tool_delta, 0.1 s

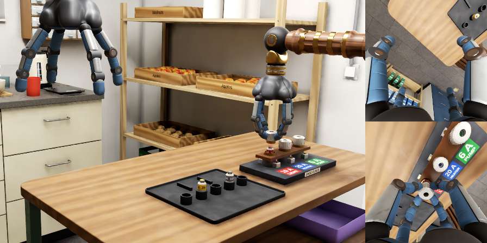R 286 303 1310, 1 100 0, 47 0 -88, 34, tips 0 -26 179, 27 0 178, 0 27 179, -26 0 179. L -229 114 920, 0 100 0, 76 0 65, 195, tips 0 110 179, 110 0 179, 0 -110 179, -110 0 179. Base. Camera 1283, 1 21 98, 100 -3 0

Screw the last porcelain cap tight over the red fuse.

R501501505500500493485t500513494i484501492m498482491r517498491 L500500500 B500500500
